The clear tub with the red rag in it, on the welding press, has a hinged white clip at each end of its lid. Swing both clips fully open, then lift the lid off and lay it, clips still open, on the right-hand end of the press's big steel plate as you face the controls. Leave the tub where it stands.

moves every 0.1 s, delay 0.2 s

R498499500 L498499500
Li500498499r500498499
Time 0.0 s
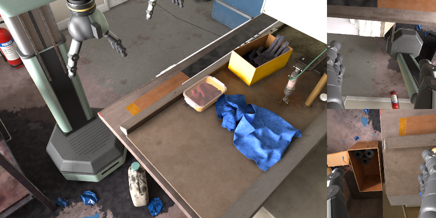C552 R454617385499600500576500565126t500425645i523574647m500574647r477574647e379532390 L500638486499600501424500435126t500576645i523426647m500426647r477426647e491547556

Li500490495r500490495
Li500486493r500486493
Li500481489r500481489
Li500485491r500485491
Li500488492r500488492
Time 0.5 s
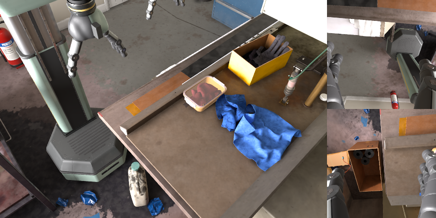C552 R454617385499600500576501565126t500425645i523574647m500574647r477574647e379532390 L500638486499600501424500435126t500576645i523415641m500426647r477415641e491547556

Li500491493r500491493
hold
hold
Ri500503499r500503499
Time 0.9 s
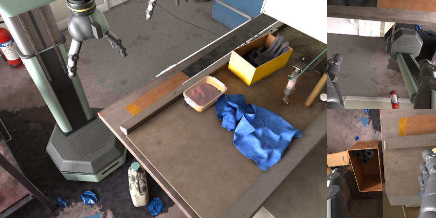C552 R454617385499600500576501565126t500425645i523574647m500574647r477574647e379532390 L500638486499600501424500435126t500576645i523400631m500426647r477400631e491547556

Ri500511495r500511495
Ri500520489r500520489
Ri500519489r500519489
Ri500516489r500516489
Ri500511491r500511491
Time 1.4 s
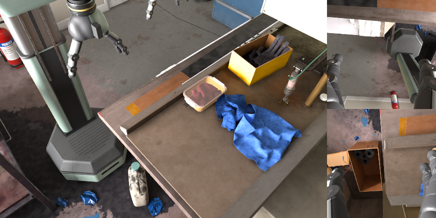C552 R454617385499600500576501565126t500425645i523584642m500574647r477584642e379532390 L500638486499600501424500435126t500576645i523398629m500426647r477398629e491547556

Ri500507494r500507494
hold
hold
R498502500 L498501501
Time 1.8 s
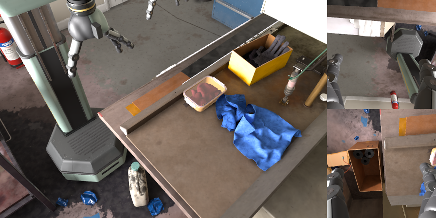C552 R454617385499600500576501565126t500424645i523601630m500574647r477601630e379532390 L500638486499600501424500435126t500576645i523398629m500426647r477398629e491547556

R498507501e502509501 L498507501e501507498
R498515501e502517501 L498514500e500515498
R498521500e502523501 L499521500e501520498
R498526500e503525499 L499525500e502522497
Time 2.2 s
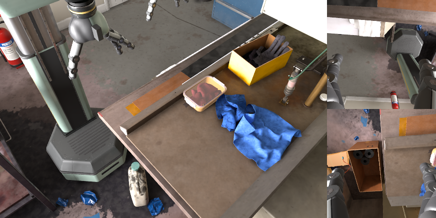C552 R454620385499600500576500565126t500424645i523602629m500574647r477602629e379534390 L500641486499600501424500435126t500576645i523398629m500426647r477398629e491548556

R498524500e502524499 L498523500e502521498
R498520500e502522501 L498519500e501520498
R498519500e502521501 L498519501e500520498
R498519501e502521501 L498519501e500519498
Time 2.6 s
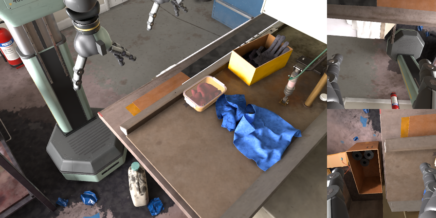C552 R454631385499600500576501565126t500424645i523602629m500574647r477602629e379543389 L500651486499600501424500435126t500576645i523398629m500426647r477398629e492557556

R498519501e502522501 L498519501e500519498
R498519500e502522501 L499519500e500520498
R498520500e502522501 L499519500e501520498
R498517500e502520502 L498516500e500519498
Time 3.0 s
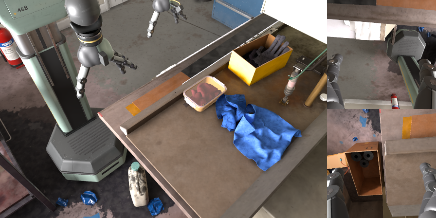C552 R454639385499600500576500565126t500424645i523602629m500574647r477602629e379552389 L500660486499600501424500435126t500576645i523398629m500426647r477398629e491566556

R498511500e502516504 L498510500e499515499
hold
R498499501
hold
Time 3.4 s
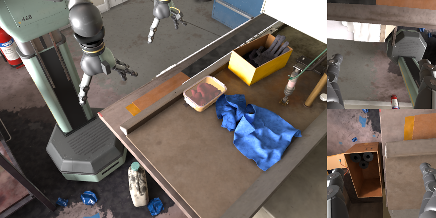C552 R454646385499600500576501565126t500424645i523602629m500574647r477602629e379560390 L500666486499600501424500435126t500576645i523398629m500426647r477398629e491575556

hold
hold
R505500502501501497500t500503500m500498500 L506499502498490501500t500497500m500503500e497499505
R513501506501501495500t500506500m500494500 L513498504495479502500t500494500m500506500e492497511
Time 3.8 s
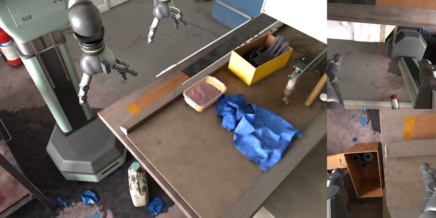C552 R454645385499600500576501565126t500424645i523602629m500574647r477602629e379560390 L500666486499600501424500435126t500576645i523398629m500426647r477398629e491575556

R520502509501502493500t500509500m500491500 L519498505492469503500t500491500m500509500e490499516
R525503511502502491500t500510500m500490500 L523498506491462505500t500490500m500510500e491505519
R526504510502502491500t500510500m500490500 L524500506491460508500t500490500m500510500e497518519
R526505510502502491500t500508499m500490499 L524502505491461509500t500492500m500510500
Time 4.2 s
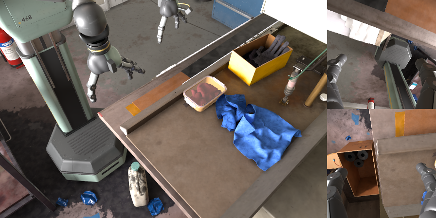C552 R461646388507600502578494563116t500432645i523602629m500566647r477602629e380562389 L507666487497600492451491413116t500568645i523398629m500434647r477398629e488574561

R526505510502503490500t500506499m500489499 L523505503492461511500t500494500m500511500
R525506510503503490500t500506500m500489500 L521507501492462512500t500494500m500511500
R524506510503502491500t500507500m500489499 L519508499492462514500t500494499m500511499
R524507510502502491500t500508500m500489495 L518508496492463516500t500493499m500511494
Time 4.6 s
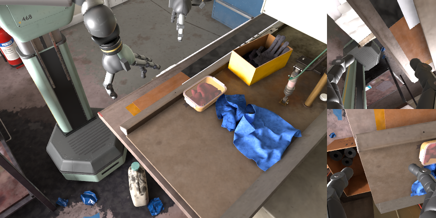C552 R474649392520598504578481559093t500441645i523602629m500552646r477602629e383567387 L518667488491596475510476403094t500559646i523398629m500447647r477398629e487585569

R524507510502502491500t500508500m500489490 L517509493493463518500t500492499m500511490
R525508510502502491500t500509499m500495493 L515509489494464520500t500492499m500506493
R524508510502502491500t500509496m500496493 L515507485495465521500t500491496m500504493e511538493
R524508510502502491500t500509493 L516505482496466522500t500491493m500503495e514550488
